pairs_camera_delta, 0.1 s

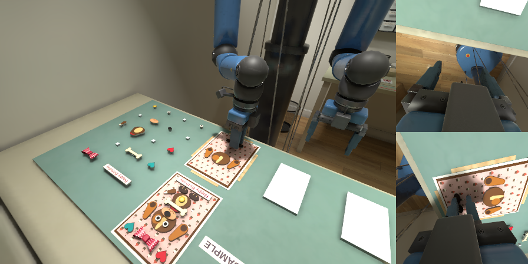R 122 30 618, -5 81 58, -60 44 -67, 21. L 387 32 586, -1 81 59, -80 -36 47, 94. Base. Camera 423, 1 -81 -59

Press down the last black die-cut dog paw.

R: position x=-10 y=+2 z=-4 rotation rx=-0.7 ry=-1.4 rz=+1.9 | L: position x=+0 y=+0 z=+0
